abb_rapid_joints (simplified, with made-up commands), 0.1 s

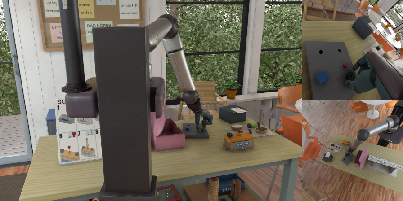R joints 18 79 -16 89 4 -21 24, 518 -290 35, 0 0 -100, 71 -71 0, 11, tips 15 27 125, 15 64 126, 7 43 74, -10 40 66, -21 39 60. Torso joints 908. Base. Camera -823 -139 589, 96 8 -28, 8 -100 -2
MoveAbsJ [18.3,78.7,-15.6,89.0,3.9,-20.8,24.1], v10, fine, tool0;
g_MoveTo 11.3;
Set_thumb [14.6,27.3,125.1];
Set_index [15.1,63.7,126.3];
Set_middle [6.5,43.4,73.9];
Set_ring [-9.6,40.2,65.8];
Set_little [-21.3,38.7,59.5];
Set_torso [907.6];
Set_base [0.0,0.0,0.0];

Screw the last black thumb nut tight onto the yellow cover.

g_MoveTo 0.0;
Set_thumb [16.1,37.3,122.1];
Set_index [16.6,53.7,122.8];
Set_middle [6.5,43.4,72.4];
Set_ring [-9.6,39.7,65.0];
Set_little [-21.3,39.2,58.5];
Set_base [0.0,0.1,0.0];
